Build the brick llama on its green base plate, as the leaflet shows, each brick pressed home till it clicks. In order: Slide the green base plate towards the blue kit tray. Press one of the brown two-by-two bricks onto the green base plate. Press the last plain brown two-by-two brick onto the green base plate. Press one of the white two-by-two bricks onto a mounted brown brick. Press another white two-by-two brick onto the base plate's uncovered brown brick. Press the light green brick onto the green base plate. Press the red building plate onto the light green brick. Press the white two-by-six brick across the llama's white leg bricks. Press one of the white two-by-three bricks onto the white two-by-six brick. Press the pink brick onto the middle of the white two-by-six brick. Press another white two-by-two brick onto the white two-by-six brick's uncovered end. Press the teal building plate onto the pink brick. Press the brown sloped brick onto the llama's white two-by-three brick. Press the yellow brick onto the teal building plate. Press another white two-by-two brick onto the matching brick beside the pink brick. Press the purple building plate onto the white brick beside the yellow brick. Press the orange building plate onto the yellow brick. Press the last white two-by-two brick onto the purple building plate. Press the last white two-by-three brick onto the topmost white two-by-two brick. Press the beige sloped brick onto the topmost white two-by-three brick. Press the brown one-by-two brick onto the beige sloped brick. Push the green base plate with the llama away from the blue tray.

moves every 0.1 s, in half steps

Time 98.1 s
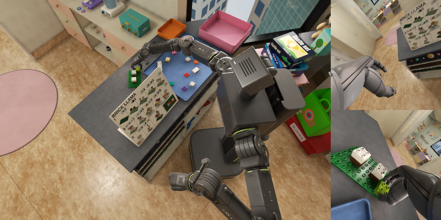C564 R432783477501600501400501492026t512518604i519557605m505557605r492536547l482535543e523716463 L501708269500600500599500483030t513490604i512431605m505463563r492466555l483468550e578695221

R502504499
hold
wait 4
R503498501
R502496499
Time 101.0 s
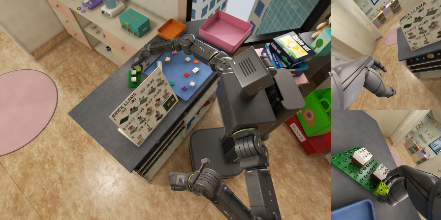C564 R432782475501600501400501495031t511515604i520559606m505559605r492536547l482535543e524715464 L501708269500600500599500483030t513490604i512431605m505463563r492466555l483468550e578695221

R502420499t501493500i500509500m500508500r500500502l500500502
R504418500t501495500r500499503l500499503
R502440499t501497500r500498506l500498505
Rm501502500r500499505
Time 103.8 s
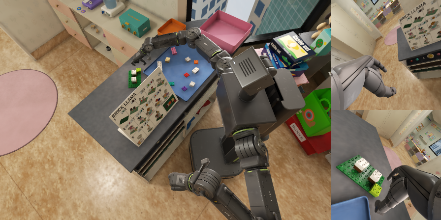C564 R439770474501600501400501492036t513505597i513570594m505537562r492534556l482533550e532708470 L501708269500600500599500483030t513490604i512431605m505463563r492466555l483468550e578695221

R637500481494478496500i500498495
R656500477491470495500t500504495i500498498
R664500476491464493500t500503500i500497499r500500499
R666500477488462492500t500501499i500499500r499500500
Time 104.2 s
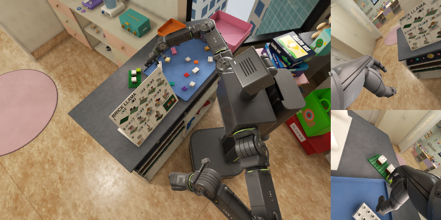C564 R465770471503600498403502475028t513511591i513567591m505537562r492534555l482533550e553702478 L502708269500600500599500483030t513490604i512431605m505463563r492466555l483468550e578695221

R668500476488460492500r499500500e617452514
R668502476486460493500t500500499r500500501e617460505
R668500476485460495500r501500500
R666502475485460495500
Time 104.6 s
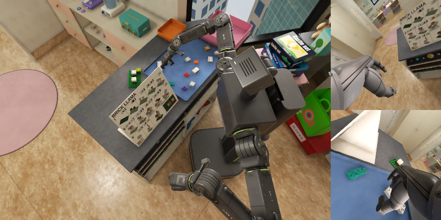C564 R493770467507600493412503453029t513511591i513567591m505537562r492534556l482533550e573694480 L501707269500600500599500483030t513490604i512431605m505463563r492466555l483468550e578694221

R664502476487464495500
R659502476488468497500
R637500479490476498500
R604500484493484499500
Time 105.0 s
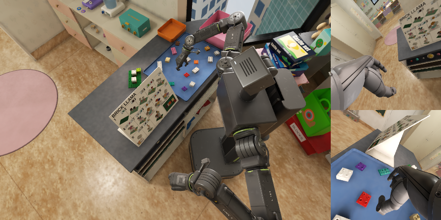C564 R518770463509599489421501439028t513511591i513567591m505537562r492534556l482533550e591690476 L502708269500600500599500483030t513490604i512431605m505463563r492466555l483468550e578694221

R565500490495490498500
R533500495
hold
hold
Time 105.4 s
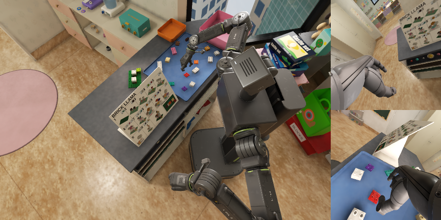C564 R524770462511599487423500437028t513511591i513567591m505537562r492534556l482533550e597689474 L502708269500600500599500483030t513490604i512431605m505463563r492466555l483468550e578694221

hold
hold
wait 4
R501536502
R501572502
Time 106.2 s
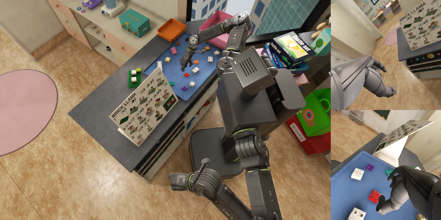C564 R524772462511599487423500437028t513511591i513567591m505537562r492534556l482533550e596689474 L502708269500600500599500483030t513490604i512431605m505463563r492466555l483468550e578694221

R500592500498502501500
R501586502500502500500
R503566501
R503546501
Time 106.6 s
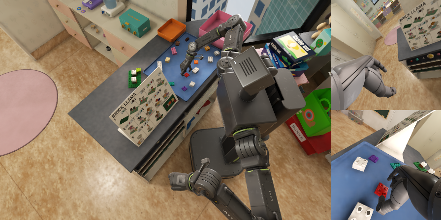C564 R524786463511598486422500437029t513511591i513567591m505537562r492534556l482533550e590695476 L501708269500600500599500483030t513490604i512431605m505463563r492466555l483468550e578694221

R501528497
R502516499
hold
R502504499
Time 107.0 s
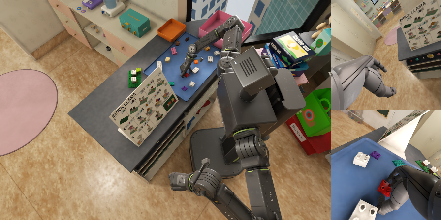C564 R524790462511599487422500437028t513511590i513567591m505537562r492534556l482533550e589697477 L502708269500600500599500483030t513490604i512431605m505463563r492466555l483468550e578694221

hold
hold
Rt501505500i501495500
hold
Ri501495500
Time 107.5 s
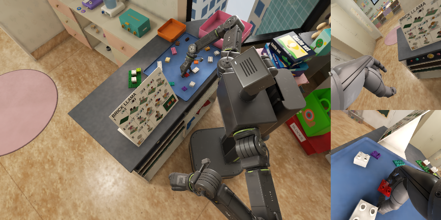C564 R524790462511599487422500437025t513513590i514564591m505537562r492534556l482533550e589697477 L502708269500600500599500483030t513490604i512431605m505463563r492466555l483468550e578694221

Rt500504500i500495500
Ri500495500
Ri500495500
Rt500502500i500495500
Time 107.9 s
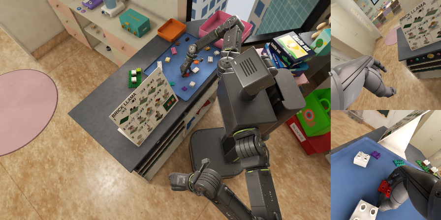C564 R524790462511599487422500437019t514516590i514558591m505537562r492534556l482533550e589697477 L502708269500600500599500483030t513490604i512431605m505463563r492466555l483468550e578694221

Rt500499500i500499500
Rt500502500i501498499m500500499r499500499l500500499
Rt500504499i501496498m500500497r499500497l500500498
Rt500504500l501500498
Rt500504500i501495499m500500497l501500498
Ri501494499m500500497r500500498l501501498
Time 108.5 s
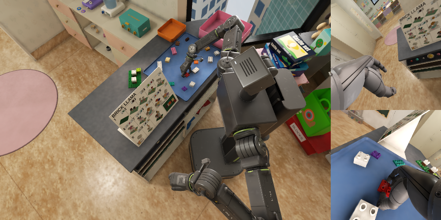C564 R524790462511599487422500437017t514518590i515558591m505537559r491534553l482533548e589697477 L502708269500600500599500483030t513490604i512431605m505463563r492466555l483468550e578694221

Rr500500498
Ri500494498m500500497r500500498l500500498
hold
Rm500500498r500500498l500500498
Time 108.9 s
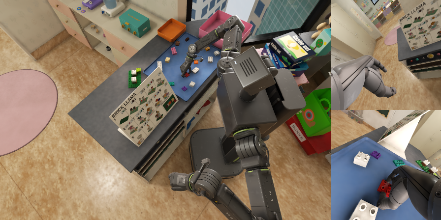C564 R524790462511599487422500437017t514518590i514558591m505537556r491534551l482533546e589697477 L502708269500600500599500483030t513490604i512431605m505463563r492466555l483468550e578694221

Rm500500498r500501498
hold
hold
R500484500m500501498r500501498l500501499
R499462503
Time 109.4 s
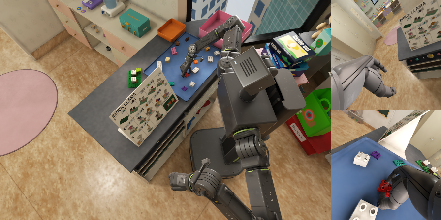C564 R524789462511599487422500437017t514518591i514558591m505537554r492535549l482534544e589697477 L502708269500600500599500483030t513490604i512431605m505463563r492466555l483468550e578694221

R494428516500510500500
R488402533500524500500t499501499i500496499m500500501r500501500
R476396562500542500500i501496499m500500502r500500501l500500501
R465404587498558501500t500502498
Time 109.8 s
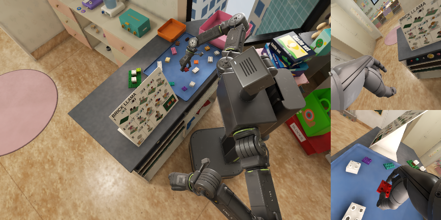C564 R522776467509599486416500446017t514518591i514558591m505538553r492535548l482535543e595691475 L502708269500600500599500483030t513490604i512431605m505463563r492466555l483468550e578694221

R458422605498570501500t500503498i501495498
R454434613498576501500t500504498r500501500
R452440618500576500500m500500499r500501499l501500499
R452442618500576500500
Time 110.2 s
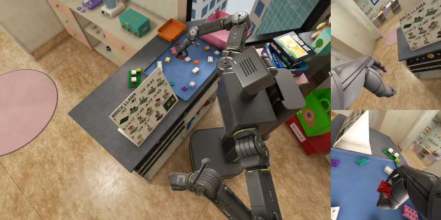C564 R514764485503598482401500485017t514518591i514558592m505538554r492536548l482535544e595686474 L502707269500600500599500483030t513490604i512431605m505463563r492466555l483468550e578694221

R452444616501572502500
R452446612501564502500
R461454593503548501500
R472466568503530501500
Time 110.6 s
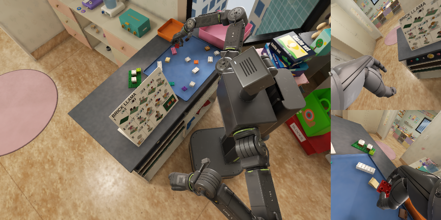C564 R506755504497598482402501522017t514518591i514558592m505538553r492536548l482535543e589682475 L502708269500600500599500483030t513490604i512431605m505463563r492466555l483468550e578694221

R484480539503516501500
hold
Rt499502499i500496499
Rt499500499i500497499m500500501r500500501l500500501
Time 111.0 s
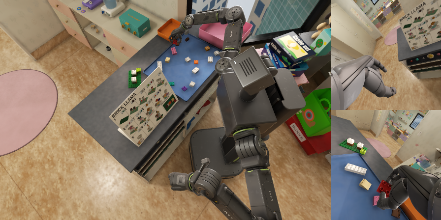C564 R504752509495599483404500529017t514518591i514558592m505538553r492536548l482535543e587681476 L502708269500600500599500483030t513490604i512431605m505463563r492466555l483468550e578694221

Rm500499502r500499502l500499502
Rm500499503
R502494499t500501499r500499502e497490499 L502494499e500494500
R502480499e497476499 L502482499e500482500
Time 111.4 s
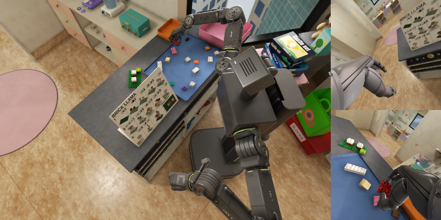C564 R504752509495599484404500529017t513518591i514558591m505537556r492535550l482534545e587681475 L502707269500600500599500483030t513490604i512431605m505463563r492466555l483468550e578694221

R502464499e498462501 L502466499e500466500
R502456499e500454500 L502456499e500456500
R502458499e500458500 L502460499e502458499
R502474499 L502474499
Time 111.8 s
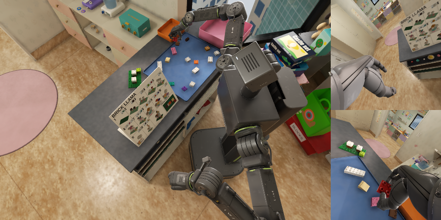C564 R504746509495599484404500529017t513518591i514558591m505537556r492535550l482534545e586674475 L501701269500600500599500483030t513490604i512431605m505463563r492466555l483468550e577688221

hold
R501496497
hold
hold
hold
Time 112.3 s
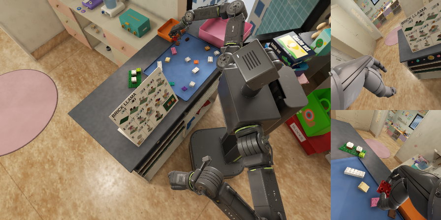C564 R504745509495599484404500529017t513518591i514558591m505537556r492535550l482534545e586673475 L501700269500600500599500483030t513490604i512431605m505463563r492466555l483468550e578687221

R502498499 B499499503
B498498514
B495495531
B492492547
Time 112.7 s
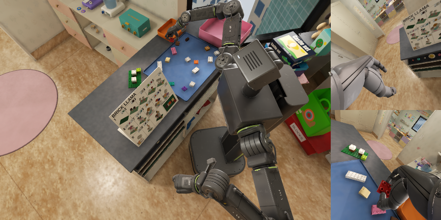C564 R495745505496599483403500523017t513518591i514558591m505537556r492535550l482534545e582673476 L508700265500600500599500489030t513490604i512431605m505463563r492466555l483468550e584686222

B490490559
B490489566
B489488569
B489488566
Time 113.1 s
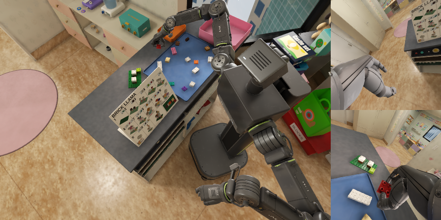C564 R472745489500599483400500504017t513518591i514558591m505537556r492535550l482534545e563673478 L530700257500600500600500508030t513490604i512431605m505463563r492466555l483468550e612687228

B490490559
B493492547
B495495532
B498498515
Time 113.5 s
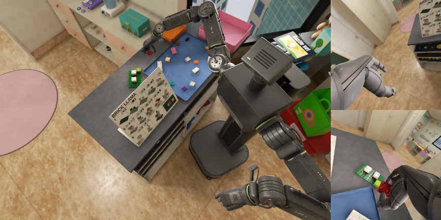C564 R458745477502599483400500491017t513518591i514558591m505537556r492535550l482534545e548673476 L545700254500600500598500520030t513490604i512431605m505463563r492466555l483468550e633687236

hold
hold
hold
hold
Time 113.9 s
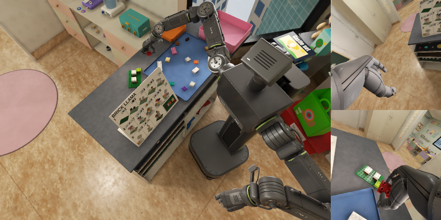C564 R458745477502599483400500491017t513518591i514558591m505537556r492535550l482534545e547673476 L545700253500600500598500521030t513490604i512431605m505463563r492466555l483468550e633686237

hold
R494514501
R484534498501500497500
R467568499500500496500
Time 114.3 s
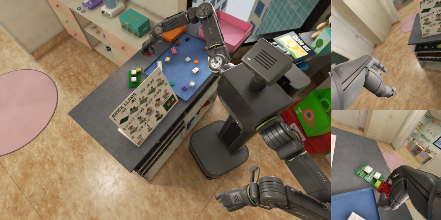C564 R456748477502599483400501491017t513518591i514558591m505537556r492535550l482534545e546674476 L545700253500600500598500521030t513490604i512431605m505463563r492466555l483468550e633686237

R450598500501500491500
R435618500502500488500t501502499l500500501
R421624499503500486500t501503499i500497500
R404608499503500488500i501496499m500500499r500501499l500501500
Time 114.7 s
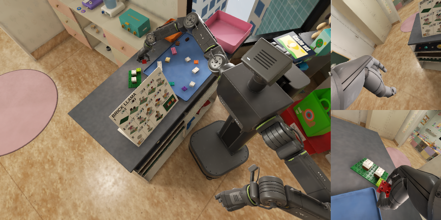C564 R445767477510598483401508491017t514518591i514558592m505537556r492535550l482534546e530686474 L545700253500600500598500521030t513490604i512431605m505463563r492466555l483468550e633687237

R397586498502500490500t500504499i501495499l500501499
R422566496t500504498i501494498m500500498r500501498l500501498
R457554496504502498500r500500498
R487542499m500501498r499501498l500500498
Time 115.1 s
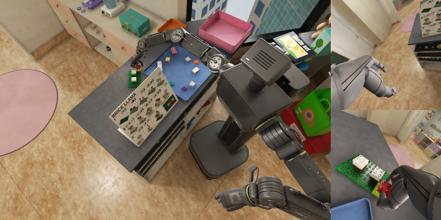C564 R433779476513598483401512491016t515519591i514558592m505537555r492536548l482535544e512700464 L544700253500600500598500521030t513490604i512431605m505463563r492466555l483468550e633687237

R500532500
R503522501t500503498i501495498
R503514501t499501499i500497499l501500500
R500508500m500499502r500499501l501500502
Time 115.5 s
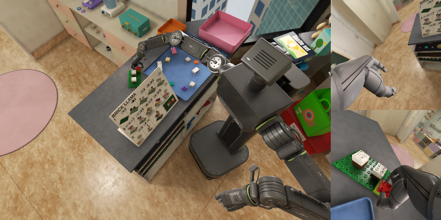C564 R433783476513598484401512492017t515518591i514558592m505538554r491536548l482535543e510703461 L545700253500600500598500521030t513490604i512431605m505463563r492466555l483468550e633687237

R500504500r500499502l501499502
R502504499m500499503
hold
Ri501496499
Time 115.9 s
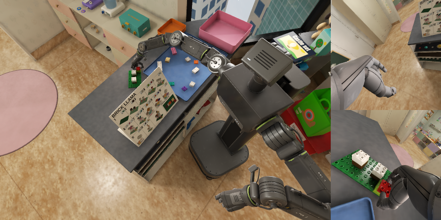C564 R433783476513598484401512492016t514518590i514558592m505537557r491535550l482534545e510703461 L545700253500600500598500521030t513490604i512431605m505463563r492466555l483468550e633687237

Rt500502499m500501500
Rt500503499i501495499m500501499l500501500
Rm500500498r500500499l500501499
Rt500504499m500500498r500500498
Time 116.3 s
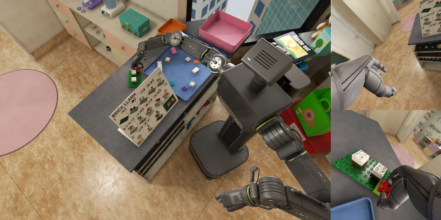C564 R433783476513598484401512492016t514519590i515558592m505537555r491535549l482535544e510703461 L545700253500600500598500521030t513490604i512431605m505463563r492466555l483468550e633686237

Rm500500498r500501498l500501498
Rm500501498
hold
hold
R502500499
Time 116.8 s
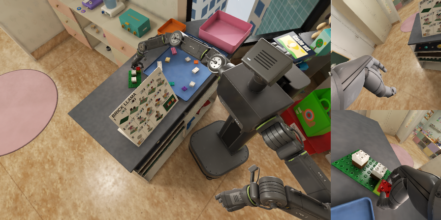C564 R433783476513598484401512492017t514519591i515558592m505538553r491536548l481535543e510703461 L545700253500600500598500521030t513490604i512431605m505463563r492466555l483468550e633686237

R502496499
R501496497500500496500
R501496497499502494500
R502496495499504492500t499501498i500496499
